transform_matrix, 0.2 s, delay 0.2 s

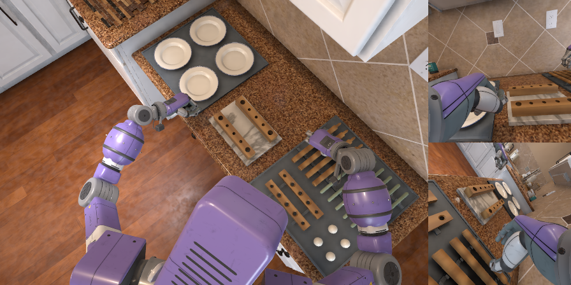R 585 -291 120, 28 -16 -95, 53 84 2, 42, tips 15 18 124, 24 73 126, 6 76 125, -10 40 67. L 628 165 113, 6 -56 -82, -88 36 -32, 0, tips 35 -66 102, 21 -42 64, 5 -40 64, -10 -38 59. Base. Camera 192 -50 1118, 31 12 -94, 22 -98 -5
right matrix: -0.797 0.535 0.282 0.585 0.512 0.845 -0.155 -0.291 -0.321 0.021 -0.947 0.120; gripper: 0.042; thumb: 0.015 0.018 0.124; index: 0.024 0.073 0.126; middle: 0.006 0.076 0.125; ring: -0.010 0.040 0.067
left matrix: -0.478 -0.876 0.065 0.628 -0.742 0.363 -0.563 0.165 0.470 -0.317 -0.824 0.113; gripper: 0.000; thumb: 0.035 -0.066 0.102; index: 0.021 -0.042 0.064; middle: 0.005 -0.040 0.064; ring: -0.010 -0.038 0.059
base: 0.000 0.000 0.000

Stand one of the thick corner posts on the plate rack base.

right matrix: -0.777 0.628 0.032 0.635 0.626 0.778 -0.055 -0.306 -0.059 -0.023 -0.998 0.073; gripper: 0.029; thumb: 0.015 0.025 0.124; index: 0.024 0.067 0.125; middle: 0.007 0.069 0.125; ring: -0.010 0.040 0.066
left matrix: -0.471 -0.879 0.074 0.629 -0.744 0.351 -0.568 0.164 0.474 -0.322 -0.820 0.112; thumb: 0.034 -0.066 0.101; ring: -0.010 -0.037 0.059
